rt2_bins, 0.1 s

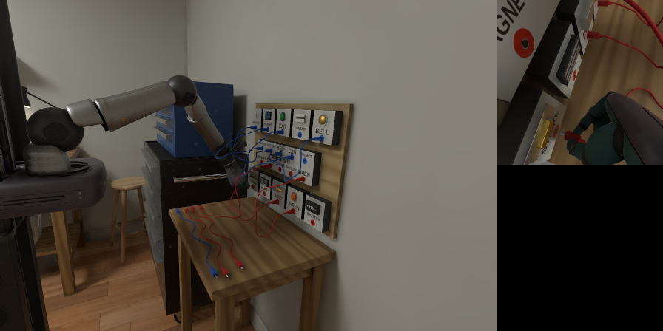R 727 219 94, 58 42 -70, 2 -87 -50, 1, tips 18 35 124, 16 57 125, 7 45 63, -10 43 56, -22 42 51. Base. Camera 200 -785 456, 46 86 -23, 89 -46 4

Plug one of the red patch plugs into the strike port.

0 128 127 128 128 128 128 255 128 128 128 128 128 128 128 128 128 128 128 128 128 128 128 128 128 128
